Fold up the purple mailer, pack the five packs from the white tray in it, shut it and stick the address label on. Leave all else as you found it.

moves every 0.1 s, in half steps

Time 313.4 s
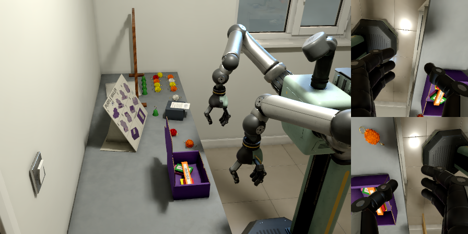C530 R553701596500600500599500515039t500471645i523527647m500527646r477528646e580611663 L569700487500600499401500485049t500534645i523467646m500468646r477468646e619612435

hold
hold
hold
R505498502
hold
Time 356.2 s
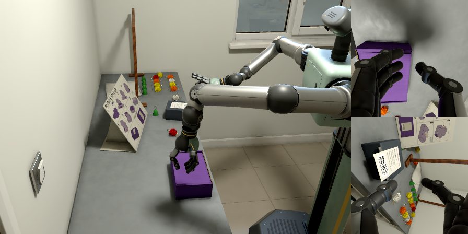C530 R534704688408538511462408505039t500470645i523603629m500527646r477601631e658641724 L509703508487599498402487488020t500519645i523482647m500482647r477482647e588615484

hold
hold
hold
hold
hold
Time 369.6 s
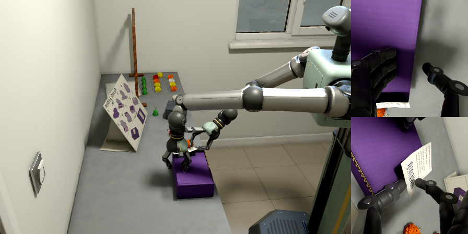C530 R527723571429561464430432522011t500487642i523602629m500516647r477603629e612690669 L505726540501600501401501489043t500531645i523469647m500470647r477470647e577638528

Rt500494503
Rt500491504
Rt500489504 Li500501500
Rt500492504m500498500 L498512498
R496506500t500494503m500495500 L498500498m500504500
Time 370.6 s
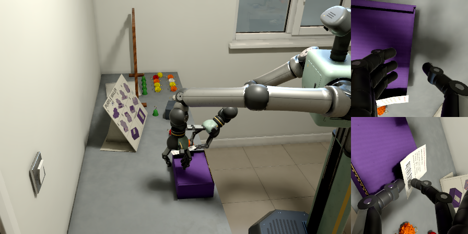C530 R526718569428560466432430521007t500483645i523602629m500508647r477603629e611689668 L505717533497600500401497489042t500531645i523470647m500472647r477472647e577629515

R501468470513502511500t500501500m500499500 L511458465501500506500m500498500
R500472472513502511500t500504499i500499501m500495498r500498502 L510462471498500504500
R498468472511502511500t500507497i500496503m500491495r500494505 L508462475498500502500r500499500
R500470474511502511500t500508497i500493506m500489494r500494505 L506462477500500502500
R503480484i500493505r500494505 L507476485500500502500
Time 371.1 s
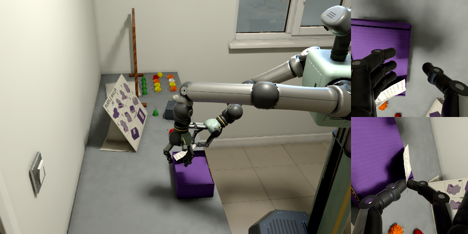C530 R526710562421556474439422514000t500487643i523598633m500502644r477598633e605685661 L506707525493600500401493489043t500531645i523470647m500471646r477470646e580621502

Rt500506498i500494505m500493497r500494505 L505490494
Ri500494505r500494505
Ri500493504r500493505
Ri500494504
Ri500495503m500492497
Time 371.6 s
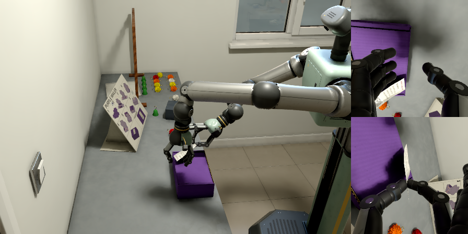C530 R526710561421556474439422514000t500488643i523588640m500502644r477589640e605685660 L506706525493600499401493489043t500531645i523470647m500471646r477470646e580620501

Ri500493504r500497502 L506498501
Ri500495503r500497502 L506498503
Rt500506498i500496502m500492496
Ri500497501
hold
Ri500497501
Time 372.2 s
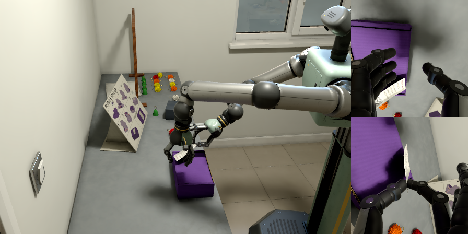C530 R526710561421556474439422514000t500488644i523581644m500502645r477586642e604685660 L506706525493600499401493489043t500531645i523470647m500471646r477470646e580620501

R503492490504502504500i500496501 L504500502500500498500
R510482471513506509500 L506504499501500494500
R512480455521510512500 L502510500501500490500
R515490445525512514500 L492512501501498490500e485524580
R515500443528512518500 L483508513e488528593
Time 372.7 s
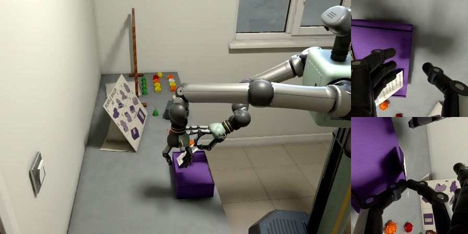C530 R528708551415551489448414505000t500488644i523577645m500502645r477586642e598679648 L505709526500600500401500488043t500531645i523470647m500471646r477470646e578623510

R515510445528512518500e470454406 L482508522500500496500e490540595
R518516452523510514500e485480413 L489516533500500496500e496546593
R526526470515506507500 L496520543e500546570
R523526488508504501500 L504522550500500498500e501520540
R524532500503502494500 L514534551
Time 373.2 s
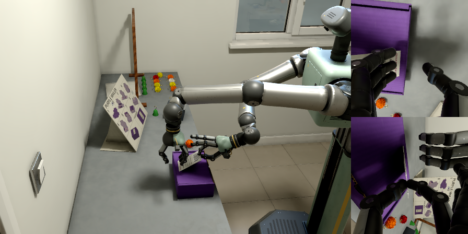C530 R532713543410544502456410495000t500488644i523577645m500502645r477586642e595674631 L501714535503600501401503488043t500531645i523470647m500471646r477470646e577631529

R520530502501500492500 L522542542
R516530505501500490500 L527544530500500504500
R512524503 L524538518501500506500
R506510499500500496500 L516526505499500506500
L510520501
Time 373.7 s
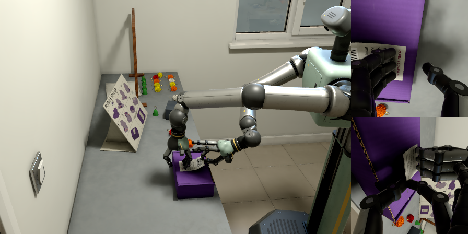C530 R535720543413550503450414494000t500488644i523577645m500502645r477586642e598678630 L506725542500600500401500488043t500531645i523470647m500471646r477470646e577632523

L506518501
L504516504
L504520504
L504522502
L502524502m500498501r500499501
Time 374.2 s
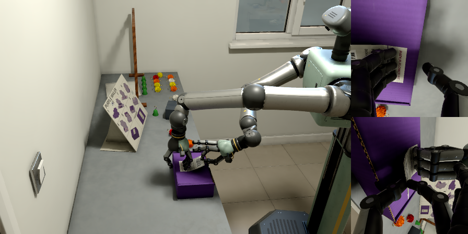C530 R535720543413550502450414494000t500488644i523577645m500502645r477586642e598678630 L506726542501600500401501488042t500531645i523471646m500472646r477471646e577633524

L502524502
hold
Lm500497502r500498502
hold
hold
Rt500503499m500496498 Li500499501m500496502
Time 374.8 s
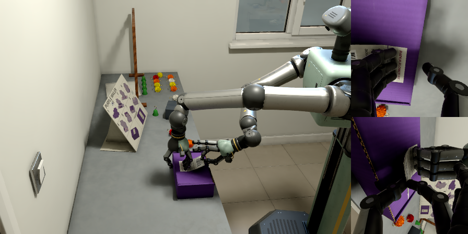C530 R535720543413550502450414494000t500488644i523577645m500502645r477586642e598678630 L506726542501600500401501488042t500531645i523471646m500472646r477471646e577634525

Rt500501500m500499500
Rt500499500m500501500 Li500498502m500495502r500497503
Rt500499500
Rt500498500m500501500 Lr500496503
Rt500498500i500502499m500502500r500501499 Lm500495502
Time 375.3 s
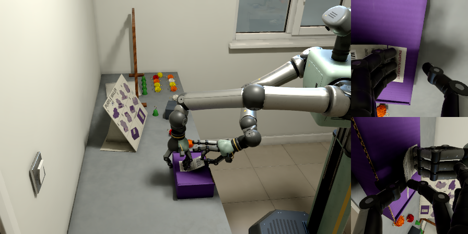C530 R535720543413550502450414494000t500486644i523577645m500503645r477586642e598678630 L506726542501600501401501488042t500531645i523470647m500471647r477471647e577634525

Rt500494500i500506497m500507500r500504497 Lm500494502
Rt500489500i500515492m500513501r500509494 Li500498501r500496502
Rt500488500i500515492m500513501r500511492
Rt500490500i500516490r500510492
Rt500493500m500505501r500505496
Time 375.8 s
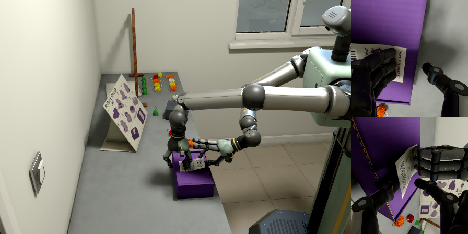C530 R535720543413550502450414494023t500475644i523593636m500516646r477595636e598678630 L506726542501600501401501488043t500531645i523470647m500471647r477471647e577634525

Ri500508494 Lm500494502
Ri500506496r500504496 Lm500494502r500496502
Rt500500501r500504496 Lm500493501
Rt500501500i500502498r500504496
Rt500503500r500507494
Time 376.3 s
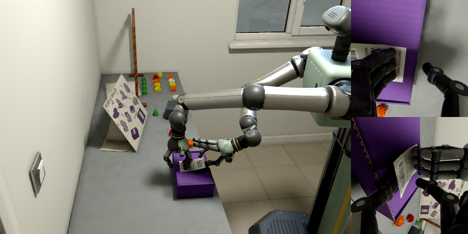C530 R535720543413550502450413494028t500472645i523602630m500518646r477597634e598678630 L506726542501600501401501488044t500531645i523470647m500470647r477470647e577634525

Rt500503500 Lr500496501
Rt500504500
Rr500502498 Li500499500r500495501
Rt500503500
hold
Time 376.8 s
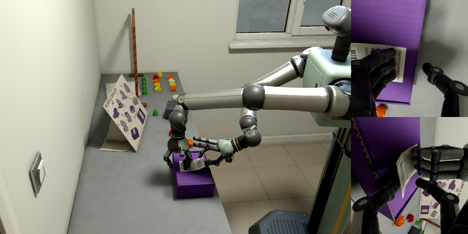C530 R535720543413550502450414494024t500476645i523602629m500518646r477603629e598679630 L506726542501600501401501488045t500531645i523470646m500469646r477470646e577634525

Rt500502500
Lm500496502
Li500499501
R500498502
R502496502 Lm500497502r500495502
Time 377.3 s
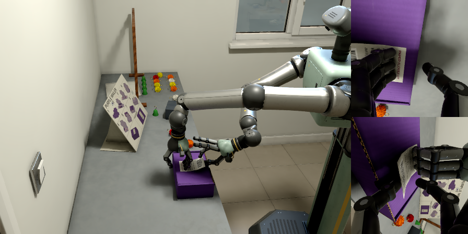C530 R535719543413550502450414494023t500477645i523602629m500518646r477603629e598679630 L506726542501600501401501488045t500531645i523470646m500469646r477470646e577634525

R502494502
R506496501
R510496501t500499500
R512496501 Li500500501m500498502
R516496503 Lr500496502
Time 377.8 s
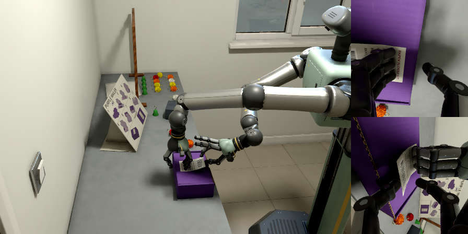C530 R537718544413550502450413494024t500476645i523602629m500518646r477603629e598679631 L506726542502600501401502488045t500531645i523469647m500469647r477470646e577634525

R514500503t500501500
R510502501t500502500 Lm500498501
L502526502
Rt500503500 Lm500498501
Lm500499501r500495502
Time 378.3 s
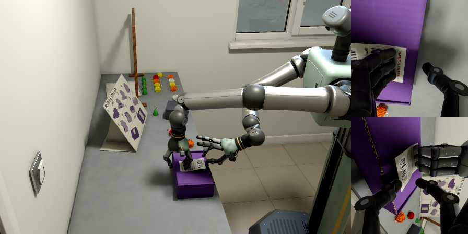C530 R539719544413550502450414494021t500479645i523602629m500518646r477603629e598680631 L506726542501600501401502488044t500531645i523470647m500469647r477470647e577634525

hold
hold
hold
R498502500
hold
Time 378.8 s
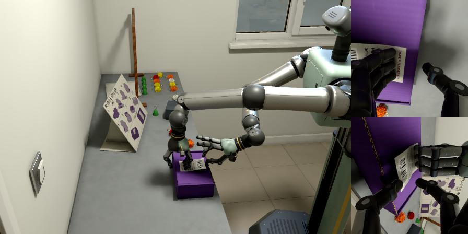C530 R539719544413550503450414494020t500480645i523602629m500518646r477603629e598680631 L506726542501600501401502488044t500531645i523470647m500469647r477470647e577634525

Lm500500501
Lr500494502
hold
R502500502t500502500m500499500
R518498504t500503499i500500501m500496499r500499501
R533498513496498498500t500501500i500501500m500499500r500499500
R518498541481494492500t500503499i500500501m500497499r500499501
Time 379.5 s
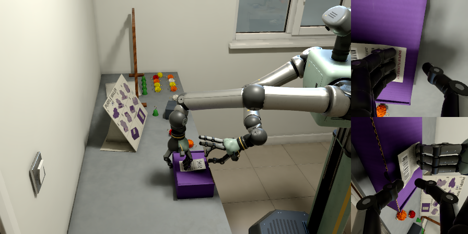C530 R543719545414550501450414495016t500482645i523603629m500516646r477602630e599681634 L506726542502600501401502488044t500531645i523470647m500469647r477470647e577634525

R490496569469492485500t500500501m500501500r500501499 Lm500501501
R473496585462490481500r500501499
R469496585460488481500m500501501e560548619
R469498583460488481500i500501499e573550598
R467502579462488483500e569542576 L502526502
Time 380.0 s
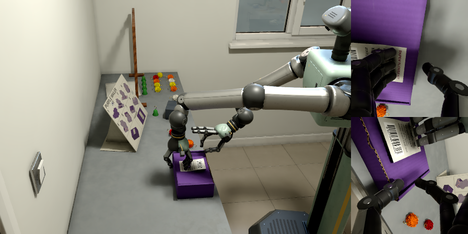C530 R538718564425560474435426516017t500481646i523602630m500517647r477602629e611692663 L506726542502600501401502488044t500531645i523470647m500469647r477470646e577634525

R460512552475492488500t500500499e538518543 L502524502498502504500r500493502
R457520518 L502520502m500501501
R464524499498500498500 L502516502i500499500m500501501
R476524496 L502514502499500506500
R490524499 L504510504
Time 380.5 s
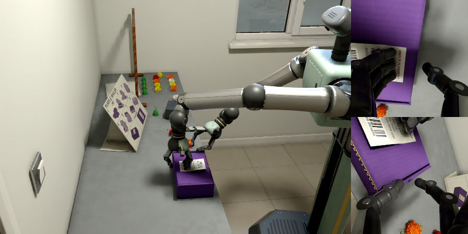C530 R528722570429561464430432522016t500483644i523603629m500517647r477602629e615694668 L506725542500600500401500488044t500531645i523470647m500469647r477470647e577633523

R498524502t500499501 L506508503
L516510501498500504500
R499518506t500494503 L528510498499500506500
Rt500492504 L542510498i500501500e504492427
Rt500490504 L550512500498500504500
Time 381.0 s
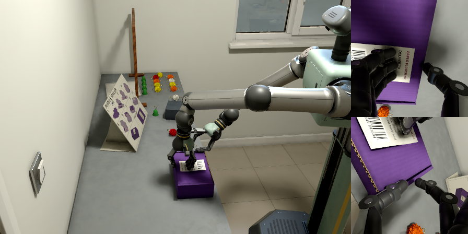C530 R528724570429561463430432523010t500488642i523603629m500516647r477602629e616694668 L511725542496600500401496488040t500531645i523470647m500473647r477470647e577629511

Rt500488505 L552512504m500497500
Rt500487505 L553512506498502502500i500499500m500495500r500491501
Rt500485505 L553512506i500498500
Rt500485505 L553512508498500502500i500499500m500495500r500491501
Rt500485505 L541512515
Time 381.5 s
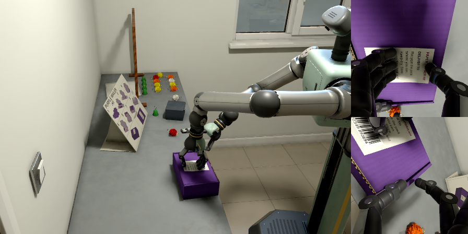C530 R528724570429561464430432523013t500486644i523603629m500516647r477602629e616694668 L523725543493600500401493488047t500536646i523471646m500471646r477470646e580627498

Rt500484505 L528512526t500495499i500501500m500500501r500498501
Rt500484505 L509512529t500491498i500503500m500504500r500503500
Rt500483504 L490512529t500486497i500504499m500506499r500506499
Rt500482504 L471510518
Rt500482504 L456508506r500504500
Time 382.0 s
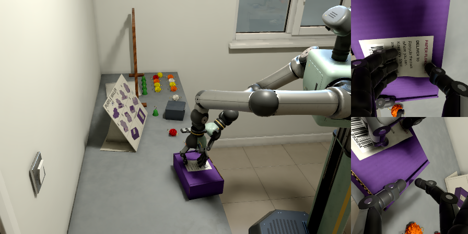C530 R528723570429561464430432523014t500485644i523603629m500516647r477602629e616694668 L522726548493600499401493488040t500532644i523473645m500474645r477472645e579628502

Rt500481504 L450506496t500493499
L449506492t500504501i500496501m500495501r500497501
Rt500481504 L447506490i500495502m500494502r500496502
Rt500481504 L447506490i500495502m500493502r500496501
Rt500480504 L445508491t500503501
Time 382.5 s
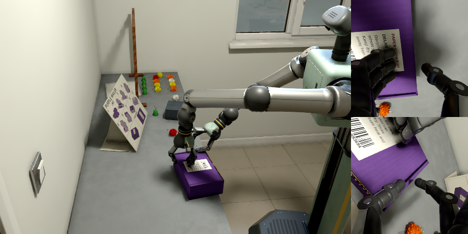C530 R528723570429560464430432523015t500484644i523603629m500516647r477602629e616694668 L509725547494600500401494488044t500530644i523468647m500468647r477469647e577631516

L447508490
Rt500480504 L465508495r500501500
Li500502500m500504500
R504518500t500480504 L496508496i500504500m500506500
Lm500507500
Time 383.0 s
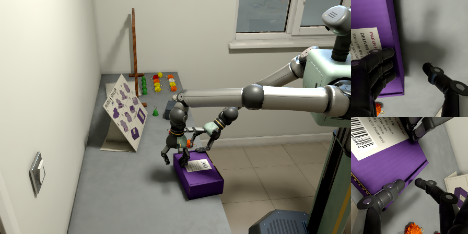C530 R527723570429560464431432523015t500483644i523603629m500516647r477602629e616694668 L502725546494600499401494488050t500532645i523467647m500464647r477469647e577635527

L498504496i500505500m500508500
L504488498m500509500
L518472498500496502500i500504499m500509499
L548472500500492502500i500501499m500502499
L574486502500488502500i500499500m500499500
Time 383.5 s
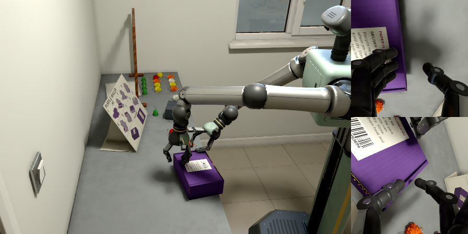C530 R527723571429560464430432523016t500483644i523603629m500516647r477602629e616694668 L507721546493600499401493485040t500532645i523472646m500473646r477470647e577629517

L585494503500486500500m500497500
L585498505502486500500e513476437
Rt500481504 L587500505502486498500e515472444
L583504505500488498500e513484459
L558520503500492498500
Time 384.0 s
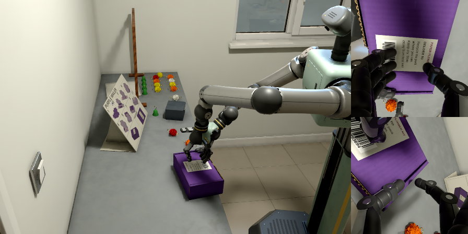C530 R527723570429560464430432523016t500483644i523603629m500516647r477602629e616694668 L529720547492600498404492472043t500532645i523470647m500471647r477470647e581623497

L528536502500496498500
L510534501
L502520500
Rt500482504 L500512500
L498514498
